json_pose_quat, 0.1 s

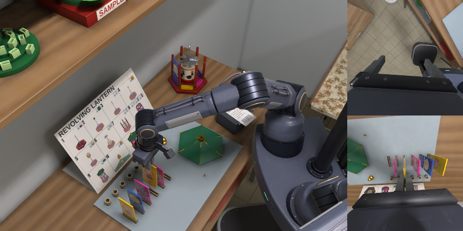R 568 -72 202, 0 0 -100, 66 75 0, 3. L 372 429 374, 0 0 -100, 0 -100 0, 110. Base. Camera 603 616 1257, -11 -64 -76, -99 15 1
{"right": {"position": [0.568, -0.072, 0.202], "rotation": [0.002, 0.350, 0.937, 0.000], "gripper": 0.003}, "left": {"position": [0.372, 0.429, 0.374], "rotation": [0.001, 1.000, 0.000, -0.001], "gripper": 0.110}, "base": [0.000, 0.000, 0.000]}

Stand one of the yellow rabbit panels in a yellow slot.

{"right": {"position": [0.573, -0.078, 0.256], "rotation": [0.001, 0.330, 0.944, 0.000], "gripper": 0.000}, "left": {"position": [0.373, 0.429, 0.374], "rotation": [0.000, 1.000, 0.000, -0.001]}}
